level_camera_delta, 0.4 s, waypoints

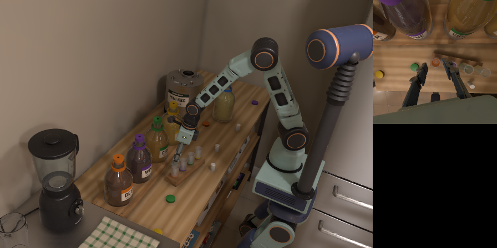R 58 1075 1312, -20 98 4, 19 0 98, 48. Base. Camera 1219, 5 56 82, 100 -9 0

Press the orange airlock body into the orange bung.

R499547499500500501500 B500500500
